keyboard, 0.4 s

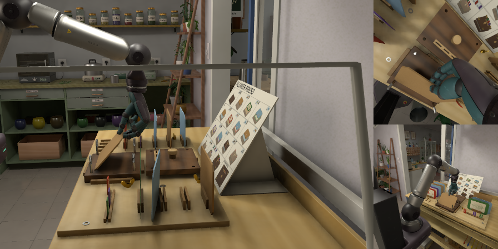R -198 293 1157, -66 74 -9, 74 67 10, 0, tips 15 40 125, 24 55 125, 7 54 126, -10 43 56, -22 42 51. Base. Camera 427, 0 23 97, 100 1 0

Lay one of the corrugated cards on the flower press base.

> d22 f43 w1
